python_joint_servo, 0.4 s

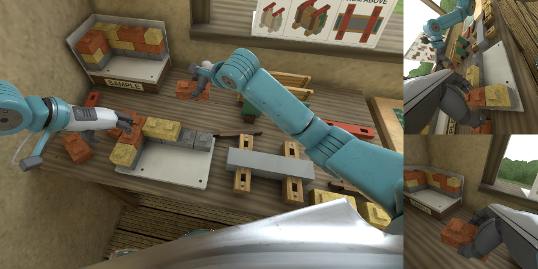R joints 41 24 -38 106 20 -75 74, 567 -95 131, 17 49 -86, 95 -31 1, 46, tips 15 15 124, 21 76 125, 4 77 125. L joints 55 53 -55 123 69 -64 -23, 438 156 140, 25 8 -97, -21 98 3, 64, tips 15 -7 124, 21 -86 125, 4 -86 126. Torso joints 325. Base. Camera 130 -16 547, 52 -12 -84, -23 -97 0
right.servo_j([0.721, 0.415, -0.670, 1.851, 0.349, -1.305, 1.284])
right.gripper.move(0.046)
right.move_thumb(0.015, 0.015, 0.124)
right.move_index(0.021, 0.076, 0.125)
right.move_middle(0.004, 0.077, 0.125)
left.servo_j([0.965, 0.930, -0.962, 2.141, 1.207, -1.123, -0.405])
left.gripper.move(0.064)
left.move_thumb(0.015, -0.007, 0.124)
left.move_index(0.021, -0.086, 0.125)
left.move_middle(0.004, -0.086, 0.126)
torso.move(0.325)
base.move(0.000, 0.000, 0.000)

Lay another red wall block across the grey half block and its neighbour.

right.servo_j([0.593, 0.434, -0.715, 2.241, 0.192, -1.605, 1.486])
right.gripper.move(0.031)
right.move_thumb(0.020, 0.052, 0.113)
right.move_index(0.020, 0.051, 0.118)
right.move_middle(0.005, 0.062, 0.121)
left.servo_j([0.992, 0.864, -0.951, 2.097, 1.095, -1.225, -0.066])
left.move_middle(0.004, -0.087, 0.126)
